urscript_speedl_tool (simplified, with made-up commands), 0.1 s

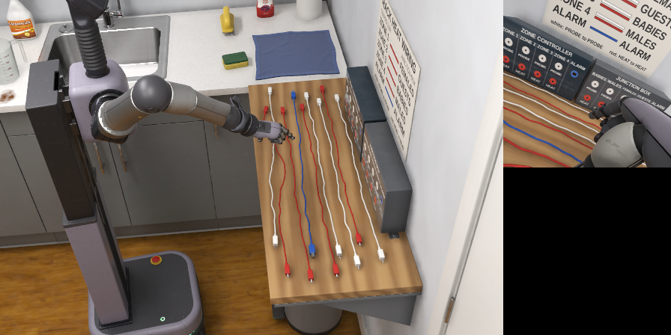R 12 1183 1408, 21 90 38, 98 -16 -16, 61, tips 13 -11 103, 13 89 104, 5 37 62, -9 33 55. Base. Camera 1328, -4 68 73, 100 5 0

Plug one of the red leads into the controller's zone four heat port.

speedl(in_tool([0.148, -0.108, -0.010, 0.15, 0.69, 0.38]), a=5)
rq_move(64)
set_thumb([0.000, 0.000, 0.000])
set_index([0.000, 0.000, 0.000])
set_middle([0.000, 0.000, 0.000])
set_ring([0.000, 0.000, 0.000])
set_base([0.000, 0.000, 0.00])
